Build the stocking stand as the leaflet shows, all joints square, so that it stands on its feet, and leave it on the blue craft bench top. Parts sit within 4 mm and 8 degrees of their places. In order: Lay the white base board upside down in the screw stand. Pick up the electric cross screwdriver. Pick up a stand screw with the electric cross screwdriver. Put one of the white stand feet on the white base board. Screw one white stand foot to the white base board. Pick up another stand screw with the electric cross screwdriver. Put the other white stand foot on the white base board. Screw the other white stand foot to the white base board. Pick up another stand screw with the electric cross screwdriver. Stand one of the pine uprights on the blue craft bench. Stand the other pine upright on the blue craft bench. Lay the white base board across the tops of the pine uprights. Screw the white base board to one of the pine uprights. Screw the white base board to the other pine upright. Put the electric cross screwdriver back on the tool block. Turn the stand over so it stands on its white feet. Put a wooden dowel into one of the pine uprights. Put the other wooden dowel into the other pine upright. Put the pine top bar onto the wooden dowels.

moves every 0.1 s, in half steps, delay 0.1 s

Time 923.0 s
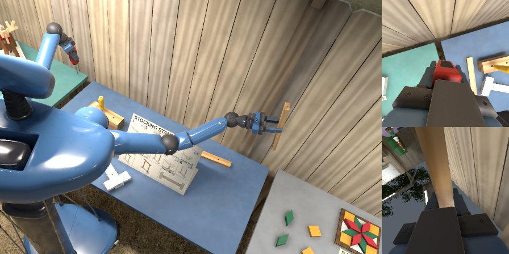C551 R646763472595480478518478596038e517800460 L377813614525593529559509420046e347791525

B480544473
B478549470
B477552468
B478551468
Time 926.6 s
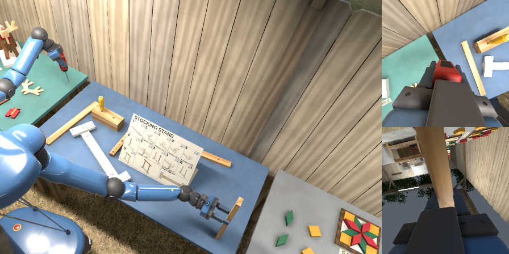C551 R597826388589500454546500589038e465819411 L367813597530592524543509410046e322791516

R497500499
hold
hold
hold
R499502498
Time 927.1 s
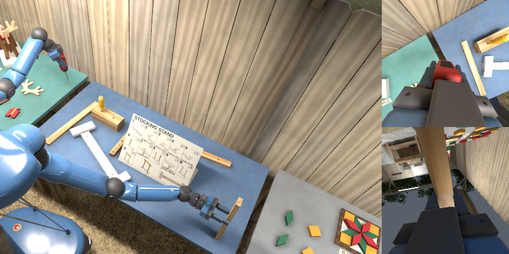C551 R597826388589500454546500589038e465819411 L367813597530592524543509410046e322791516

R499506498
R499508496500498500500
R497510499
R497508499
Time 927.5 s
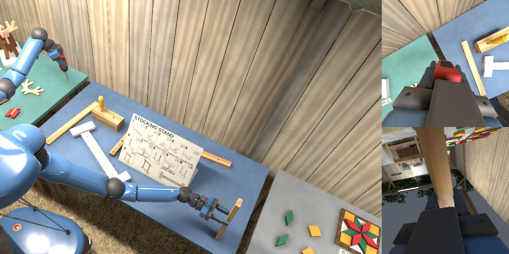C551 R596828388589500455545500589038e464820411 L367813597530592524543509410046e322791516

R500504500
R499502498
hold
hold
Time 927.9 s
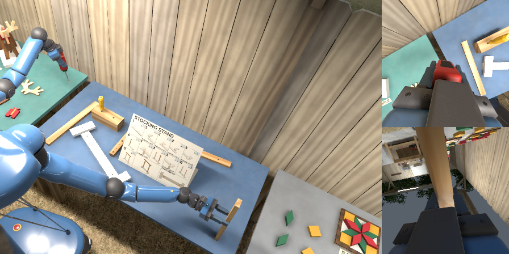C551 R596829388589500455545500589038e464819411 L367813597531592524543509410046e322791516

R499502498500500500522
hold
R492502503
R482502509
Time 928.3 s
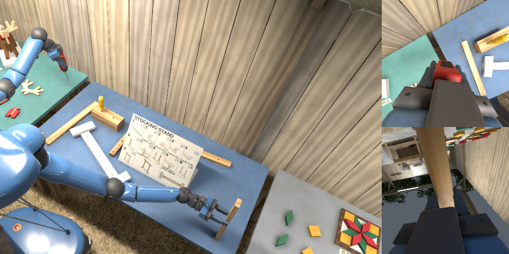C551 R596829388589500455545500589039e464820411 L367813597530592524543509410046e322792516

R464502517
R448496527502502499500
R443486537505506496500
R444470545508512493506
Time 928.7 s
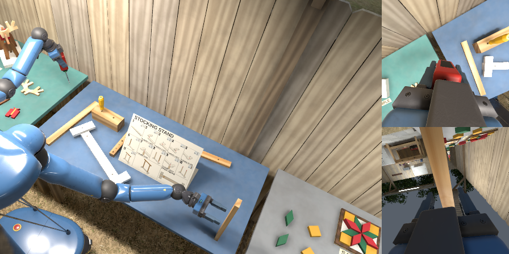C551 R586828394589500454546498589060e454830414 L367813597530592524543509410046e322791516

R447454559517520488500
R449444571524524483500
R447440578527524480500
R443442584530522477500
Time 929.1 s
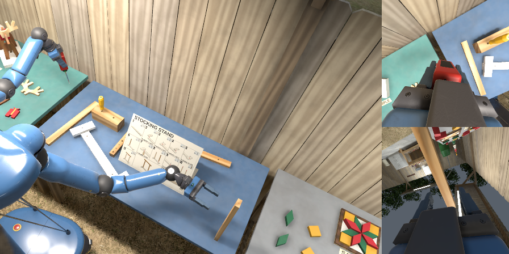C551 R574817410580499440558479579066e451832424 L367813597530592524543509410046e322791516

R440446587532520476500
R436452588532516476500
R436458588533512478500
R435462591533510480500
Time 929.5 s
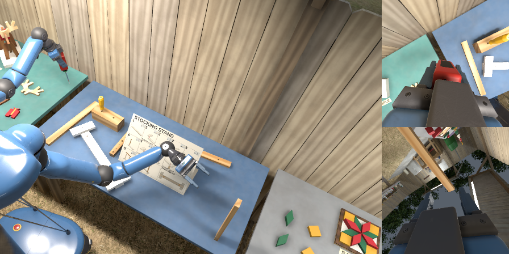C551 R560808429573502432560451563066e449830435 L367813597530592524543509410046e322792516

R433468594535508479500
R431474594536506481500
R431476594534504482500
R431480594535502484500
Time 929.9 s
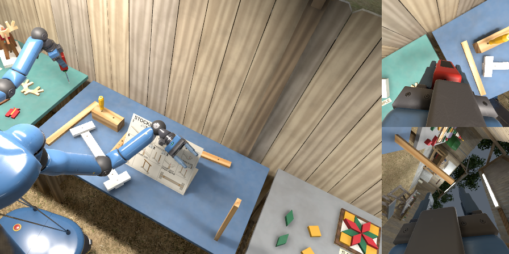C551 R545802450571510430554429545066e444827447 L367813597530592524543509410046e322791516

R430484595535498485500
R430486595536496487500
R431490594536496489500
R430492595536494489500
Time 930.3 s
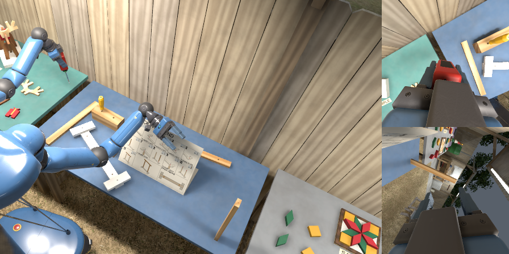C551 R530800472574522437546414524066e438825457 L367813597530592524543509410046e322791516

R427494594535492492500
R427496594534490494500
R427498594533488497500
R425500594533486497500
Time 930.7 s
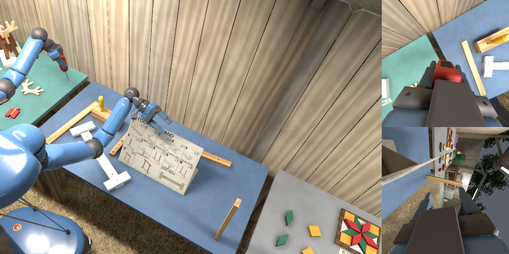C551 R513799493580533450540409504066e430823466 L367813597530592524543509410046e322791516

R424500592534486499500
R424502591532486501500
R421504589533484503500
R419506590531482504500
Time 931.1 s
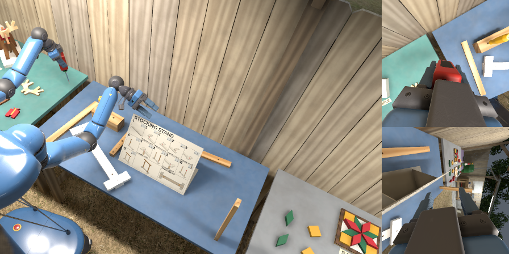C551 R496800514585543469541410486066e421821472 L367813597530592524543509410046e322791516

R417506589530482506500
R414508586531482508500
R411510584529482509500
R410514583527482512500
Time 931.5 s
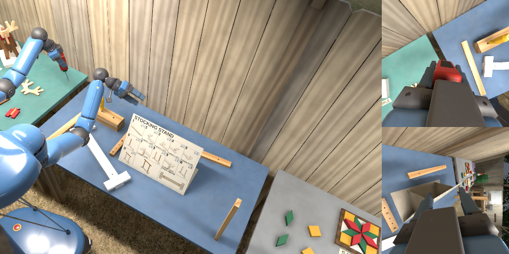C551 R477802533585552491548417472066e411820477 L367813597530592524543509410046e322791516

R407516579526482514500
R404520576524482515500
R403524573523482517500
R401528569522482520500
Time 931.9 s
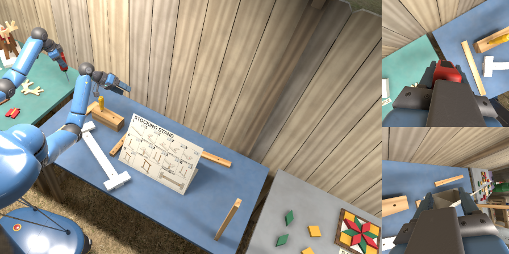C551 R456806551578561513561429465066e402819480 L367813597530592524543509410046e322791516

R400532565521484522500
R398536559519486523500
R396544554516486526500
R396550547513488530500
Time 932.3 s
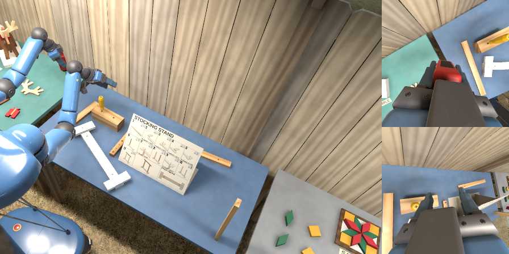C551 R433815564564571530576447464066e394818480 L367813597530592524543509410046e322791516

R397558539509492533500
R400564529506494534500
R402576518502496535500
R407584507498500537500
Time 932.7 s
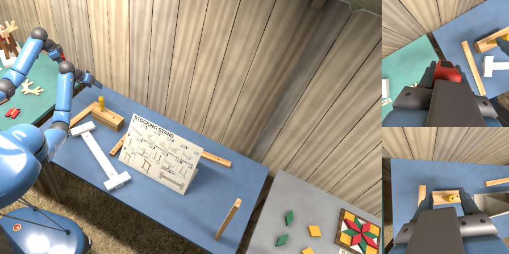C551 R410830572543583536589470465066e389819480 L367813597530592524543509410046e322791516

R416592496492506537500
R426596484485510537500
R438600469479514537500
R447602457477516536500
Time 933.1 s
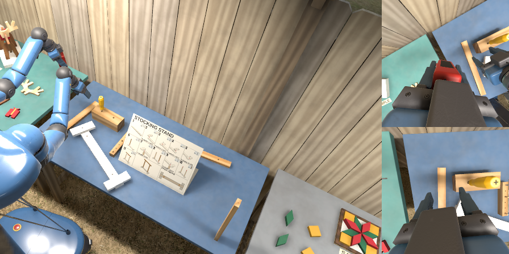C551 R392854567517596522591493459066e387821478 L367813597530592524543509410046e322791516

R458600447473520531500
R471590442471520527500
R483564453478516521500
R491538469485510512500
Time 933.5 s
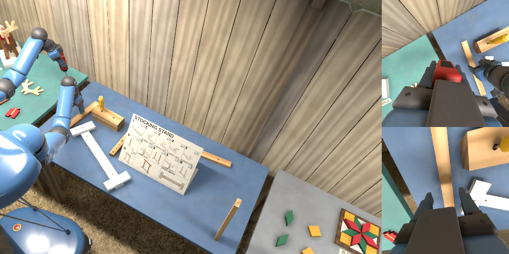C551 R387871558502600504586500448066e389823476 L367813597530592524543509410046e322792516

R495516485491504505500
hold
hold
R499504498
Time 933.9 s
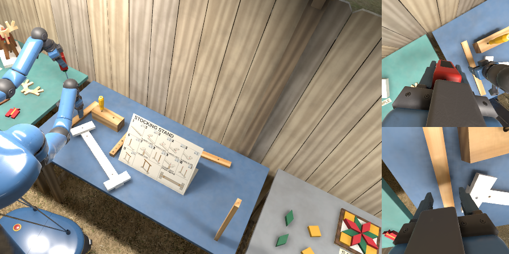C551 R386873556500600500585500447066e390823476 L367813597530592524543509410046e322791516

R501514497
R499526498
R499536498502502499500
R499538496
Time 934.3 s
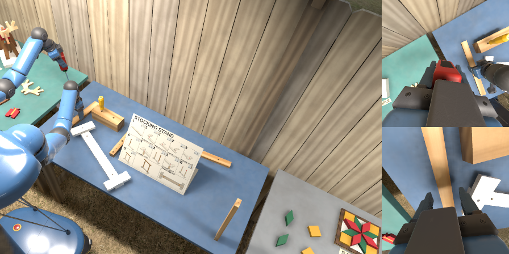C551 R386878555500600500584500446066e390824476 L367813597530592524543509410046e322791516

R499536498
R500528500
R499522498
R499514498
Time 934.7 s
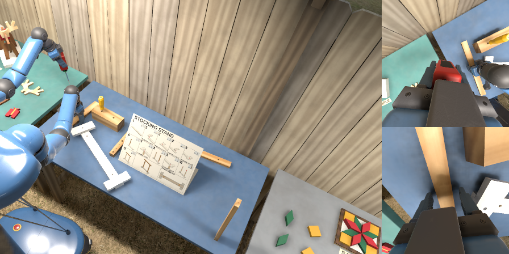C551 R386885555500600500584500446066e390825475 L367813597530592524543509410046e322791516

R499510498
hold
hold
R500498500500500500460
R500498500500500500460
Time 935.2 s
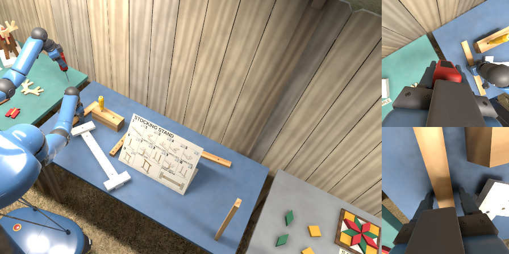C551 R386887555500600500584500446066e390824475 L367813597530592524543509410046e322791516

R500498500500500500460
R500498500500500500460
R499498498500500500460
hold
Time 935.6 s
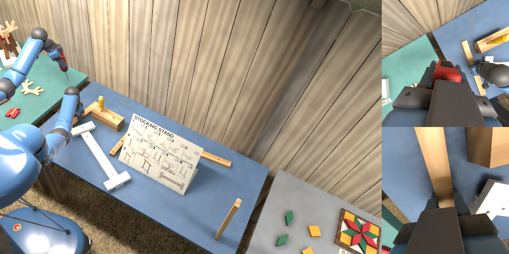C551 R386887555500600500584500446038e390824475 L367813597530592524543509410046e322791516

hold
hold
hold
hold
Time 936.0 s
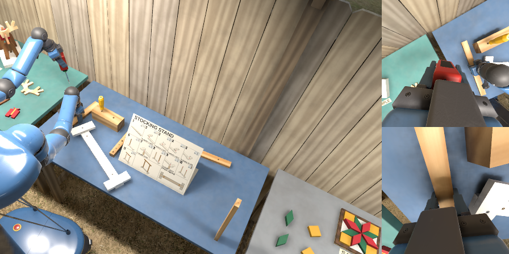C551 R386887555500600500584500446038e389824475 L367813597530592524543509410046e322791516

R500488500
R500476500
R500456500
R502440499503498497500
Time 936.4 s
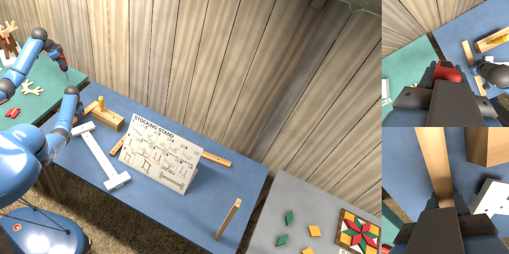C551 R386882556500600500584500446038e390824475 L367813597530592524543509410046e322791516

R510428503507498485500
R520424508514498474500
R534414511521500463500
R544402512526502455500
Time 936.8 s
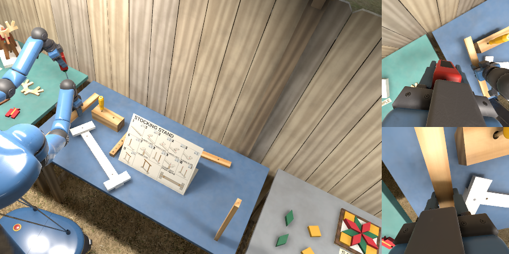C551 R389868557514599509584493447038e387826473 L367813597530592524543509410046e322791516

R551390507531506455500
R555386500534512458500
R559386492534516463500
R562386484531518468500
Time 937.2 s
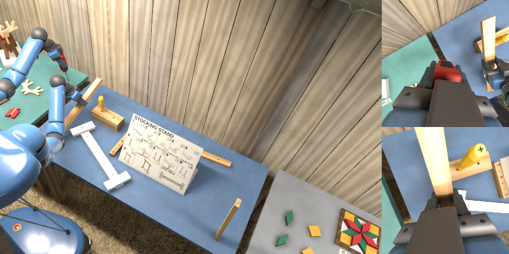C551 R401844558545584529576480438038e384830469 L367813597531592524543509410046e322791516

R564390477531520472500
R568394470529522475500
R570398463530522477500
R572402458529522479500
